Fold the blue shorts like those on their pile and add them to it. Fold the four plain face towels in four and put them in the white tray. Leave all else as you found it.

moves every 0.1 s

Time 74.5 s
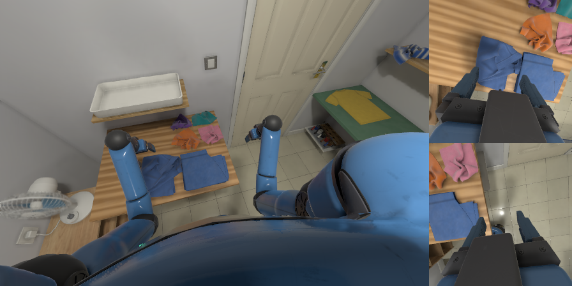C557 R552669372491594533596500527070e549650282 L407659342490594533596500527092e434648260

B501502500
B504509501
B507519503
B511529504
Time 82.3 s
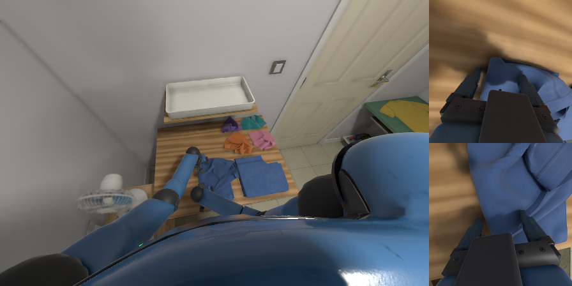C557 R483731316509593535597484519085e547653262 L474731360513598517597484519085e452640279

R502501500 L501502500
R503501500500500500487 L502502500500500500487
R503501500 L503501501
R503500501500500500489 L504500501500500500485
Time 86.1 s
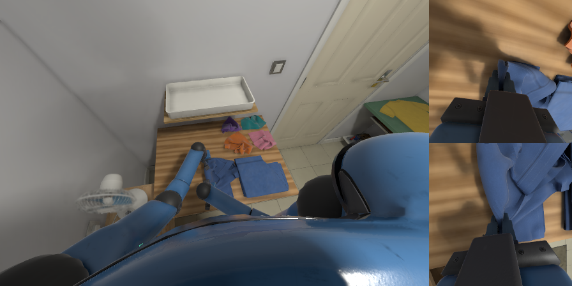C557 R491720317508593535597484519013e554652258 L482720361512598517597485519013e455640278

R506474501500501501500 L507474503500499501500
R507475501501500502500 L507474503500499502500
R509475501501500502500 L509475503501500503500
R510475501500500502500 L510475503501500503500
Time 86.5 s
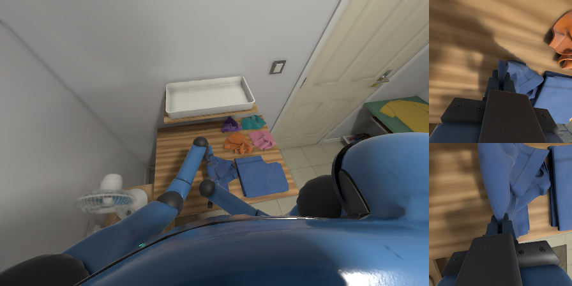C557 R493710318506593535597487519013e558652255 L485711362510598516597487520013e456640276

R511475501500500502500 L511474504501500502500
R511476501501500502500 L511474504501500502500
R510476501501500502500 L511474504501500503500
R510476501500500502500 L510475504
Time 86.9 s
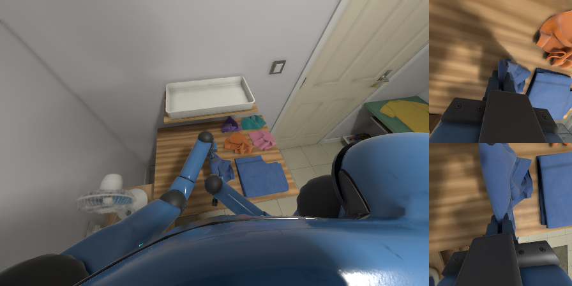C557 R499698319502593536598490519013e562651251 L490698363505598517598491520013e459639278

R510475501500500502500 L509474504501500502500
R509475501501500502500 L508473505501500503500
R507474501501500502500 L507473504501500503500
R507474500500500502500 L506473504501500503500
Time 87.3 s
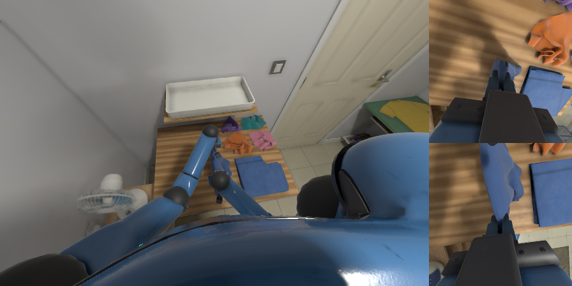C557 R502687320499593537598494519012e563650248 L494687364502598518598495520013e462637280

R506474500500500502500 L506473504501500502500
R506474501501500502500 L506473504501500502500
R505475500501500502500 L504474504502500503500
R505477500500500502500 L504475504
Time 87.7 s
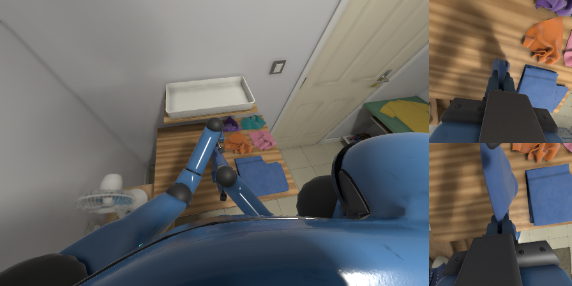C557 R505675320495592538598497519012e563650247 L496676365498598519598498520013e465635283

R504480499 L503479504501500502500
R502483499500500501500 L502482503501500502500
R501488499500500501500 L501487503
R501491499 L500491503502500501500
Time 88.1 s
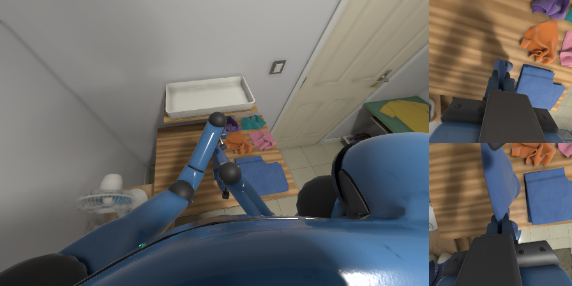C557 R506668321493592538598499519012e561650248 L498669365496598519598500520013e467633285

R501495499 L500494503
hold
hold
hold
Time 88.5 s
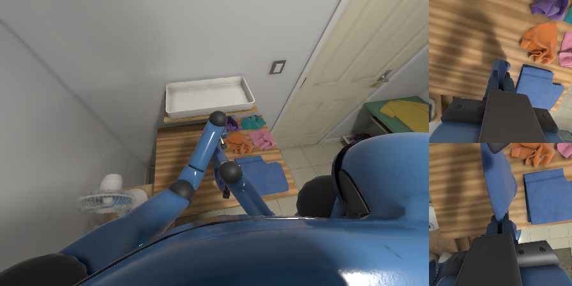C557 R506667321493592538598500519012e560651248 L498668365495598519598501520013e467632285

hold
hold
hold
hold
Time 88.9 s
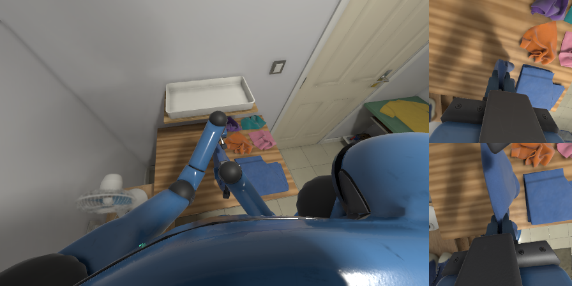C557 R506667321493592538598500519012e560651248 L498668365495598520598501520013e468632285

hold
hold
hold
hold
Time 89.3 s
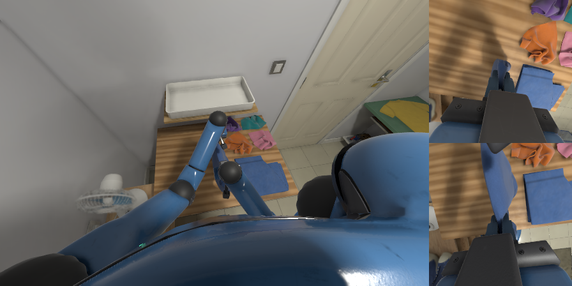C557 R506667321493592538598500519012e560651248 L498668365495598520598501520013e468632285

hold
hold
hold
hold
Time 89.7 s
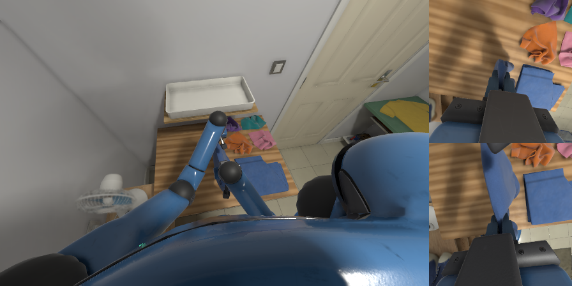C557 R506667321493592538598500519012e560651248 L498668365495598520598501520013e468632285

hold
hold
hold
hold
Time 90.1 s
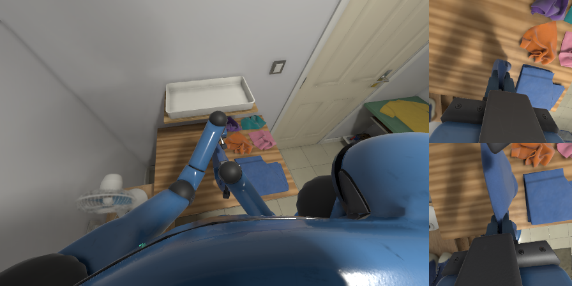C557 R506667321493592538598500519012e560651248 L498668365495598520598501520013e468632285

hold
hold
hold
hold
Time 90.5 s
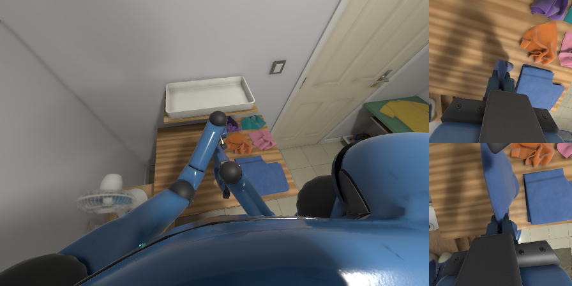C557 R506667321493592538598500519012e560651248 L498668365495598520598501520013e467632285

hold
hold
hold
hold
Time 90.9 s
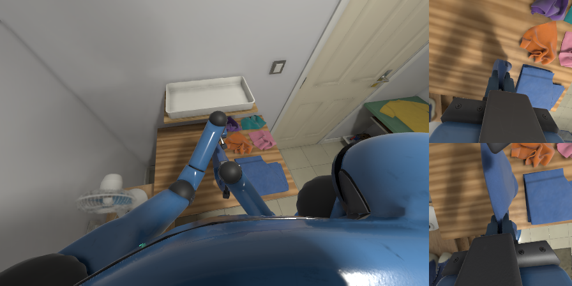C557 R506667321493592538598500519012e560651248 L498668365495598520598501520013e468632285

hold
hold
hold
hold
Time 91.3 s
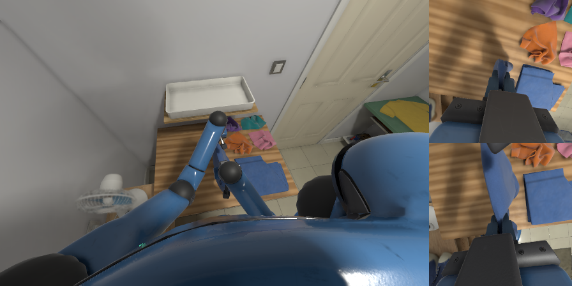C557 R506667321493592538598500519012e560651248 L498668365495598520598501520013e467632285

hold
hold
hold
hold
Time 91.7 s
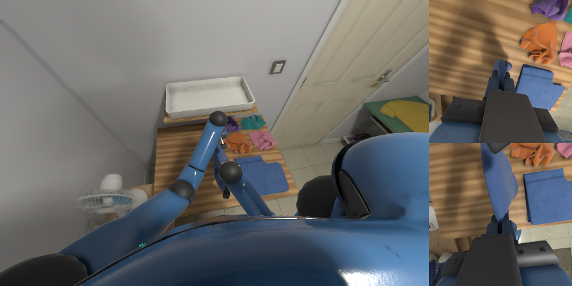C557 R506667321493592538598500519012e560651248 L498668365495598520598501520013e467632285

hold
hold
hold
hold
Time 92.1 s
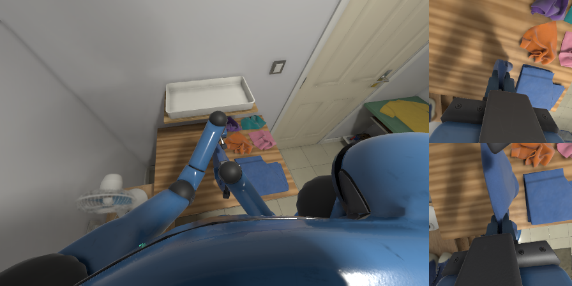C557 R506667321493592538598500519012e560651248 L498668365495598520598501520013e468632285

hold
hold
R500500499500499500500 L497498502501499500500
R500500500500497500500 L495498502501497500500
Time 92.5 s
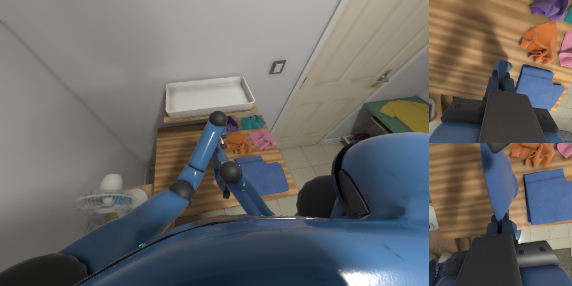C557 R506667321493592538598500520012e560650248 L497667365495598519598501520013e467632285

R500499502500496499500 L493499502501496499500
R499499503499495499500 L491499502501494499500
R499499504499493499500 L488499502500493499500
R499499505500491499500 L486499502500492499500
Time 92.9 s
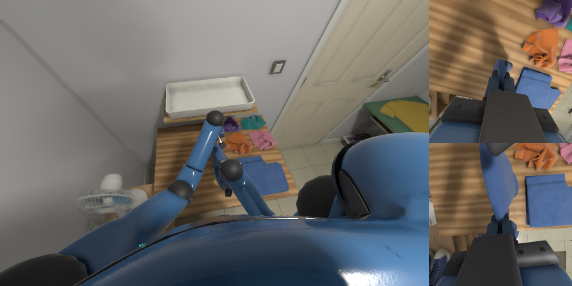C557 R506667323491592537596499528012e559651249 L494667366495598519596500528013e466633285

R499499507500490499500 L485498501500490499500
R499499508500489498500 L483498500500489499500
R498498508500488498500 L481498500500488498500
R497498509500488498500 L481497500501487498500
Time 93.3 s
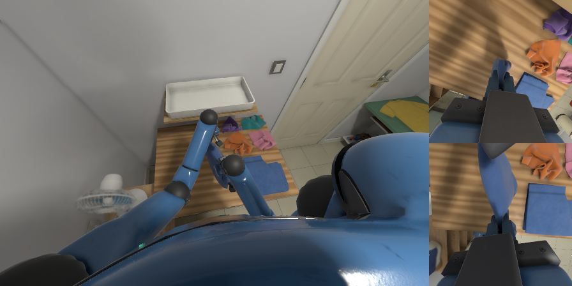C557 R506667326487593535590497543012e556651250 L486667366494598518590497543013e463634285

R497497510500487498500 L481496500501487498500
R497496510500487498500 L480497499500487499500
R498496510501487498500 L481497498500487499500
R498496510501487498500 L482496498500487498500
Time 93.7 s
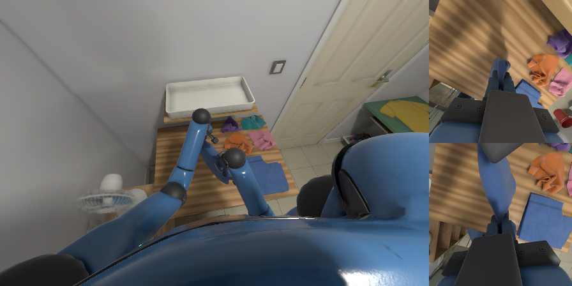C557 R505665330483593532580494560012e552652254 L478665365493598518580495560013e459635284

R497496510501487498500 L482495498500487498500
R497496510500487498500 L482496497500487499500
R496496511500487498500 L483496497501487499500
R496497512501487498500 L483496497501487498500
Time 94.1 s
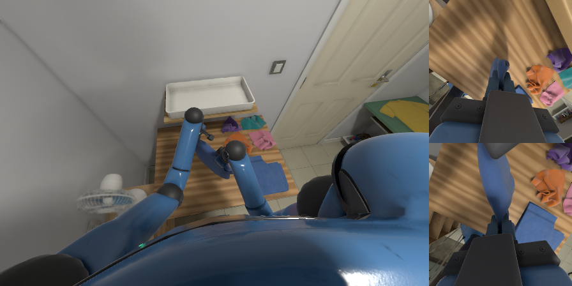C557 R503664335479593529566492575012e548653260 L470664364492598517566493575013e456636283

R496497512501487498500 L483497496501487498500
R496497512501487498500 L483498496501487498500
R495498512501487499500 L484498496501487499500
R495499512501487499500 L485498496501487499500
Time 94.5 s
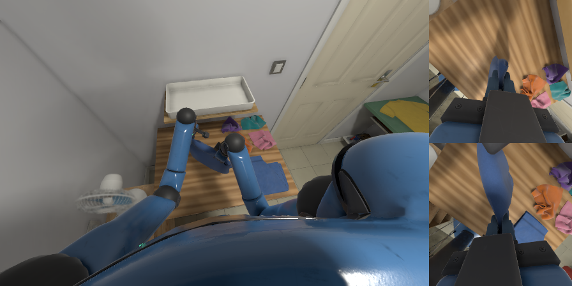C557 R501663341476594526550489586012e545652266 L463663363491598517549490586013e453638282

R494499513501487498500 L485499496501487499500
R493499513501487498500 L485499495501487499500
R493499513502487499500 L486499495501487499500
R493500513502488499500 L486499495502487498500
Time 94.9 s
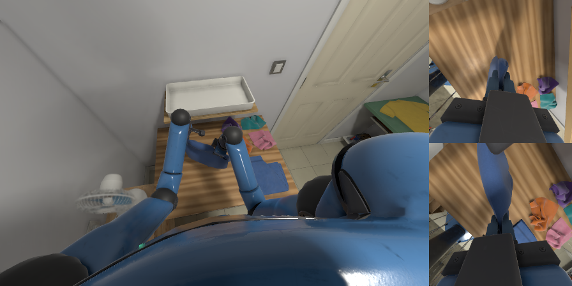C557 R498663347473594522531486594012e542652273 L457663361490598516531488594013e451639280

R493500514501488499500 L487499494502487499500
R492499514501487499500 L487500494502488499500
R491499513502487499500 L488499495502488499500
R491499514502487499500 L488499494501487499500
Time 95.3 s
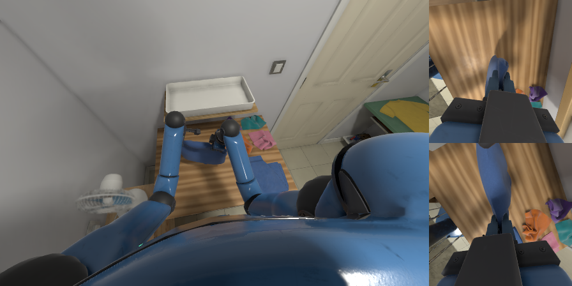C557 R494663353471594519512484598012e539650280 L451663358488598517512484598013e448641277

R491499514502487499500 L489499494501487499500
R490499514502487499500 L489499494502487499500
R490499513502488499500 L490499495502488499500
R491499512502489499500 L492499495502489500500
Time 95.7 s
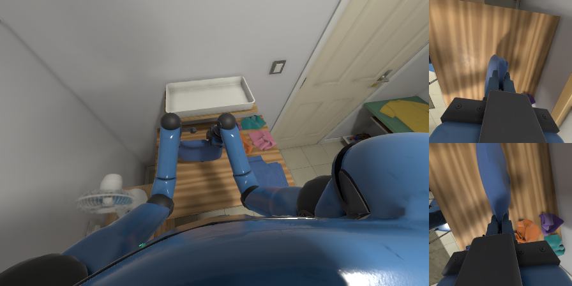C557 R490663359469594515493482598011e536648287 L446663356487598517493482598012e447642275

R492499510502490500500 L493500495501490500500
R492499509501492500500 L494499496501491500500
R493499508501493499500 L495499497501493500500
R494499506501494499500 L496499497501494499500
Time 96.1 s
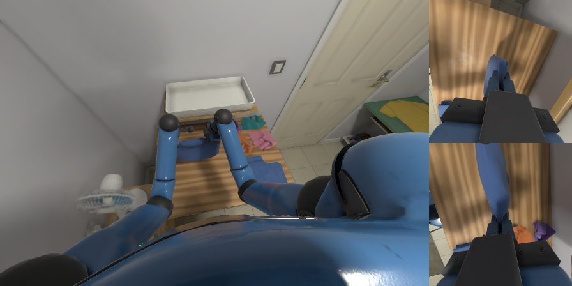C557 R486663363468594512480480596011e534647292 L443663354484597517480480596012e446643274

R496499505501495500500 L497499498501495499500
R497499503501496500500 L498499498501497500500
hold
R500499500
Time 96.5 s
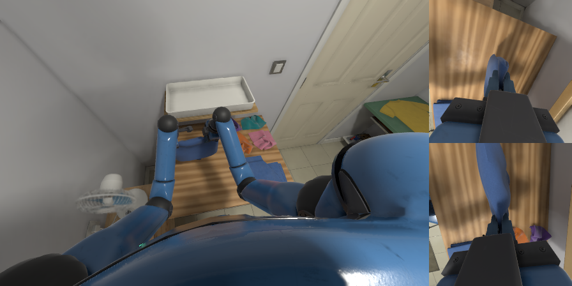C557 R485663365467594512475479595011e533646293 L442663354484597517475479595012e446643273

hold
hold
hold
hold
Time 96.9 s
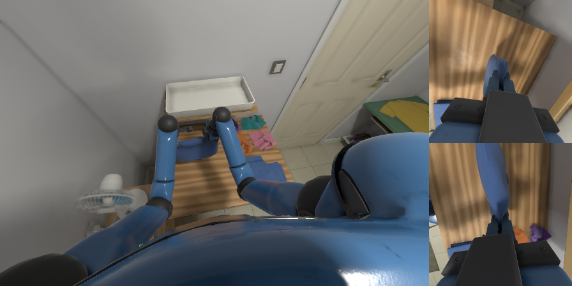C557 R485663365467594512475479595011e533646294 L442663354484597517475479595012e446643273

hold
R501499499
hold
hold
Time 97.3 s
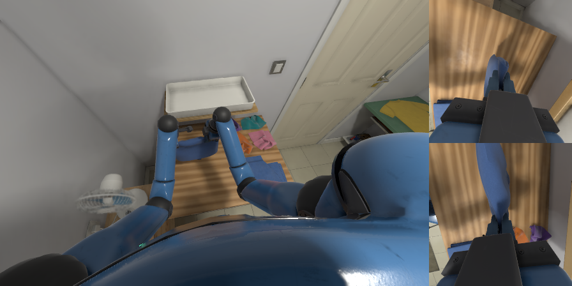C557 R485663365467594512475479595011e533646294 L442663354484597517475479595012e446643273

hold
B500499500
B499495499
B498489499
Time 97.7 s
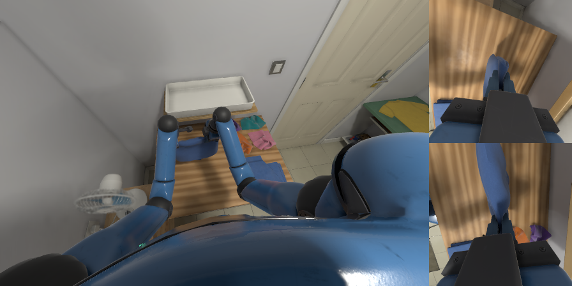C557 R485663365467594512475479595011e533646294 L443663354484597517475479595012e447643273

B496482498
B495475497
B494469496
B493464496
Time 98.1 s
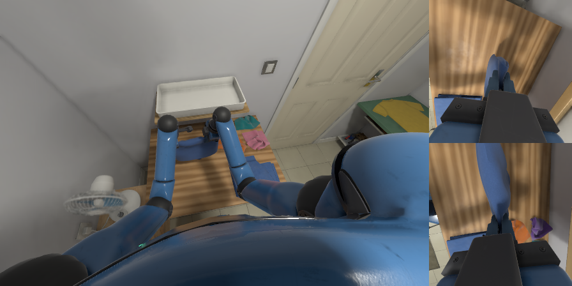C557 R485663365467594512475479595011e531646294 L442663354484597517475479595012e444643273

B492459495
B491454495
B490451494
B490449494
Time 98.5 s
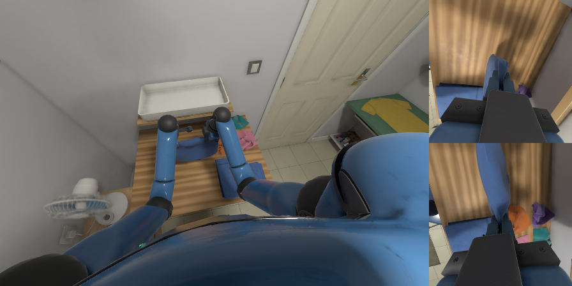C557 R485663365467594512475479595011e530646293 L443663354484597517475479595012e444643273

B489447494
B489446494
B489447493
B490448494
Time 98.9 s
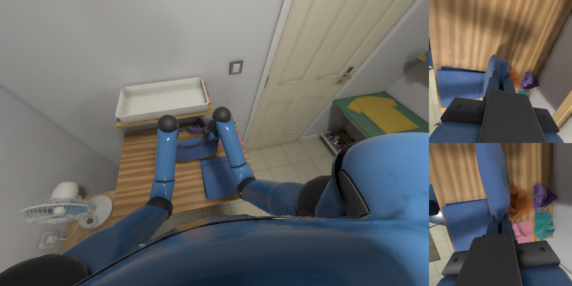C557 R485663365467594512475479595011e529646293 L442663354484597517475479595012e443643273

B490449494
B491452494
B491455495
B492460496
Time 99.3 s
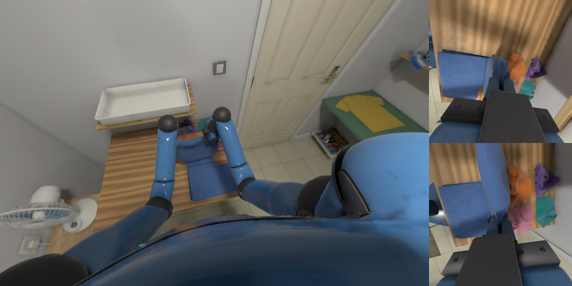C557 R485663365467594512475479595011e530646293 L442663353484597517475479595012e443643273

B493465496
B494471496
B495477497
B497484498
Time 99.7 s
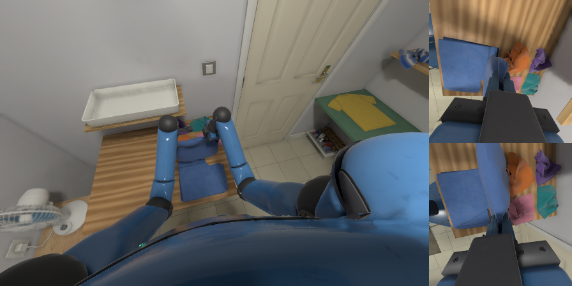C557 R485663365467594512475479595011e531646293 L442663354483597517475479595012e444643273

B498490499
hold
hold
hold
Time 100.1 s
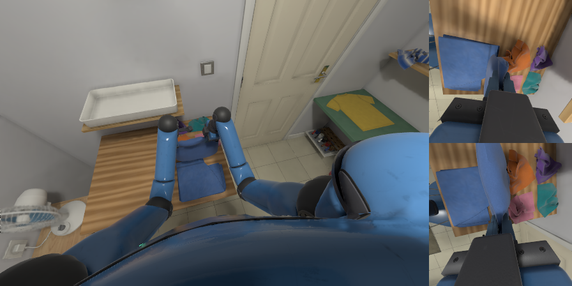C557 R485663365467594512475479595011e533646294 L442663354484597517475479595012e446643273

hold
hold
hold
hold
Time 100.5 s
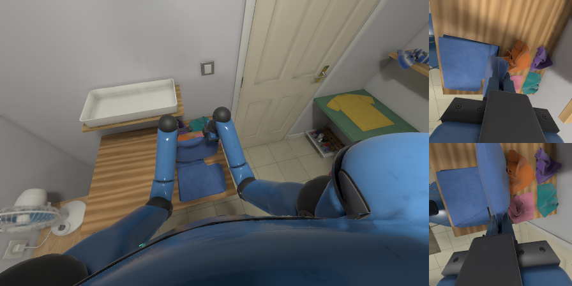C557 R485663365467594512475479595011e533646293 L442663354484597517475479595012e446643273

hold
hold
hold
hold
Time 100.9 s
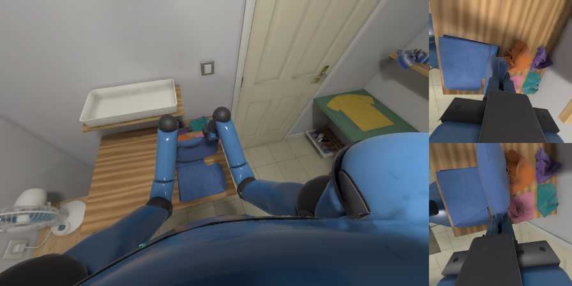C557 R485663365467594512475479595011e533646294 L442663354484597517475479595012e446643273

hold
hold
hold
hold
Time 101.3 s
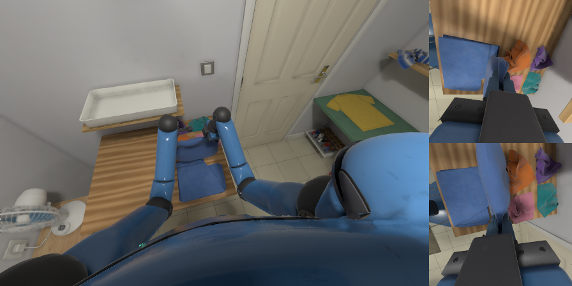C557 R485663365467594512475479595011e533646293 L442663354484597517475479595012e446643273

hold
hold
hold
hold
hold
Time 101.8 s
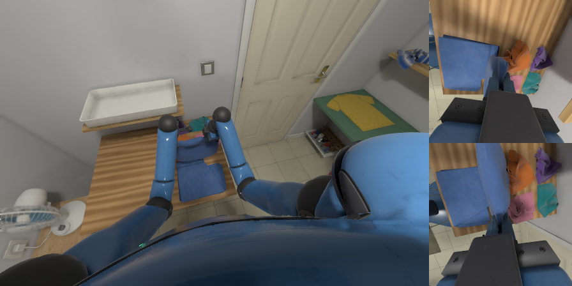C557 R485663365467594512475479595011e533646294 L442663354484597517475479595012e446643273

hold
hold
hold
hold
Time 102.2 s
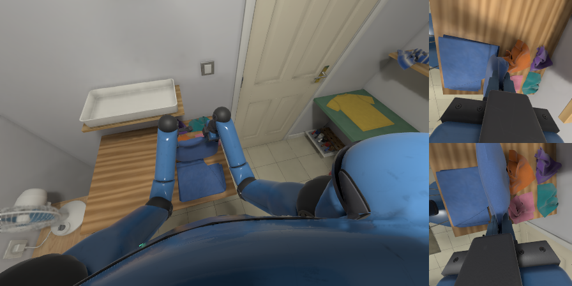C557 R485663365467594512475479595011e533646294 L442663354484597517475479595012e446643273

hold
hold
hold
hold
hold
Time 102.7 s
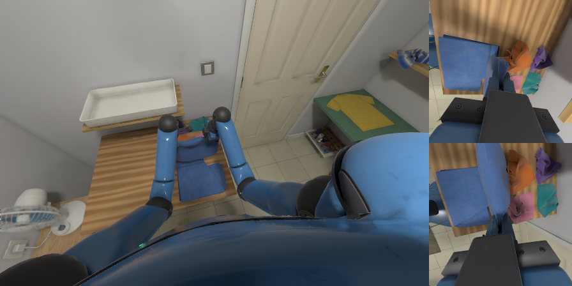C557 R485663365467594512475479595011e533646294 L442663354484597517475479595012e446643273

hold
hold
hold
hold
hold
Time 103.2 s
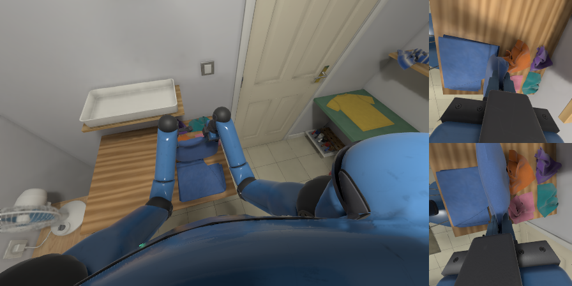C557 R485663365467594512475479595011e533646294 L442663354484597517475479595012e446643273

hold
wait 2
R500500502 L500500502
R500501504 L500501504
R500502506 L499502506
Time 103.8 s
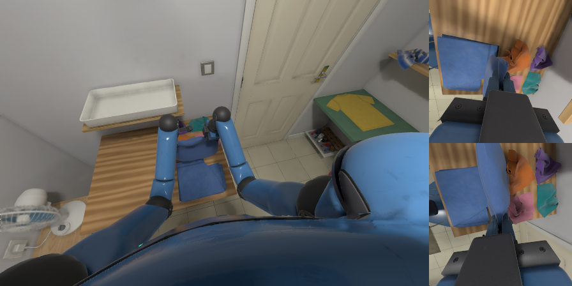C557 R485664366467594512475479595011e533646294 L442663355484597517475479595012e446643274

R500502508 L499502507
R500503509 L499503508
R500504509 L500504508
R500505509 L500505508
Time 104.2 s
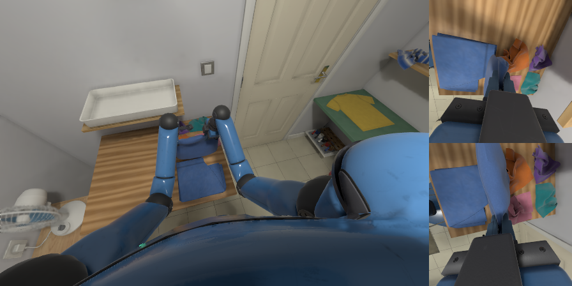C557 R485666370467594511475480595011e532644296 L442666358484597517475480595012e446642276

R500505508 L500505508
R500505507501499500500 L499506507501499499500
R500507505 L500507505
R500508502 L500509501501500500500
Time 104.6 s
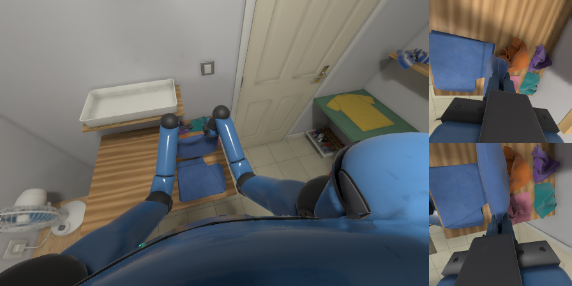C557 R484669373467594512474479594011e532644298 L442669361484597517474479594012e446641277

R501510498502500501500 L501510497502500501500
R502511494503500501500 L502511493503500501500
R503511490503500501500 L503511490503500500500
R503511487503500501500 L503511488503500500500
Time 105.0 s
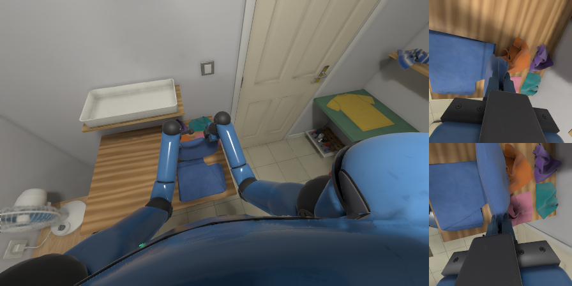C557 R485674370465593515475475593011e534646293 L443674358484596521474476593012e446644272

R504512487503500501500 L503512487503500501500
R504512487503500500500 L503512487504500501500
R504512487503499500500 L503512487503500501500
R503512488504499501500 L503511487503500501500
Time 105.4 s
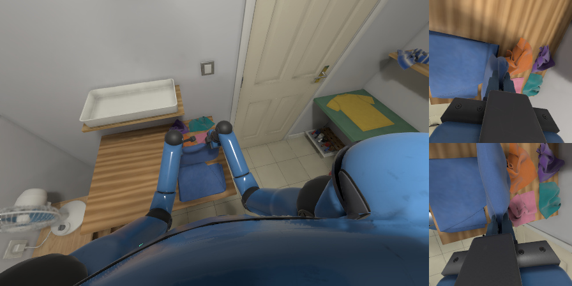C557 R487680365465592519474471592011e537649284 L444680353482595525475471592012e446647264

R503511488504500501500 L503511488503500501500
R503510488503500501500 L503510488504500501500
R503510488503500501500 L503510488504500501500
R504510488503500501500 L503510488503500500500
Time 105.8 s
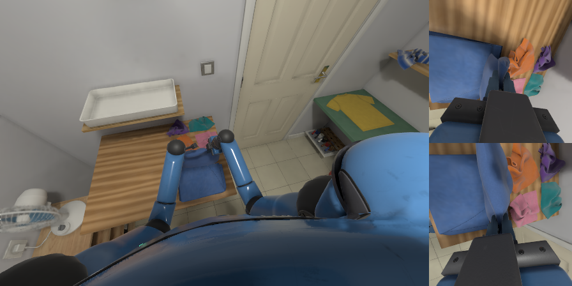C557 R488684360463590523475466591011e541651276 L445685348481593530475466591012e446650255

R504510488504500501500 L503510488503500500500
R503510489504500501500 L503511488503500501500
R503511488503500500500 L503510488504500501500
R503510488503500500500 L503510488504500501500
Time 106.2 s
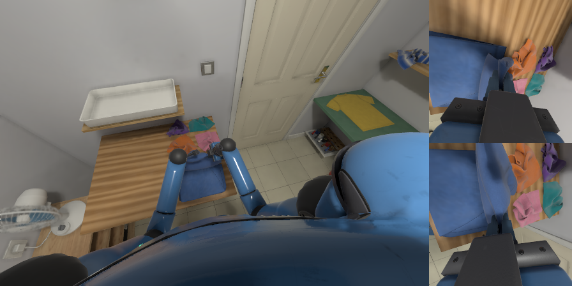C557 R490689354462588528475462589011e544652268 L447689343480592535476461589012e445652246

R503510488504500501500 L503510488503500501500
R504510488504500501500 L503510488503500501500
R504510488503500501500 L503510488503500501500
R504510488503500501500 L503511488504500501500
